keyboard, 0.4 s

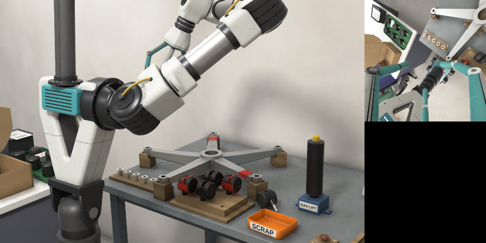R -98 354 1623, -46 89 5, 70 39 -60, 88, tips 0 -51 200, 44 25 200, -44 25 199. Base. Camera 727, -1 28 96, 100 4 0

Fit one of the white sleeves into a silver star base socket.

> f19 w15 i6 e6 l14 x1
